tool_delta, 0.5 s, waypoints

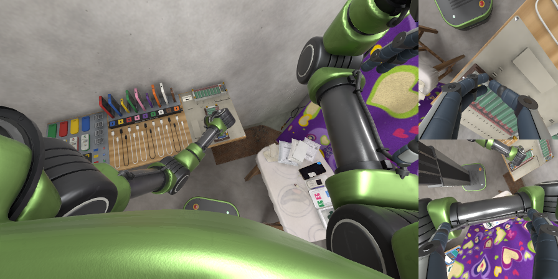R 243 192 138, 0 100 0, 17 0 99, 126, tips 0 -75 146, 12 74 147, -12 74 147. L 16 895 442, 2 100 1, -82 1 57, 0, tips 0 10 145, 12 -7 146, -12 -8 146. Base. Head 10 66. Camera 1814, 0 91 41, 100 0 0

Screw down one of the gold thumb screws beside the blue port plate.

R500500500 L497490499507487359515t500507501i500492501m500493501 B500500500 E500500
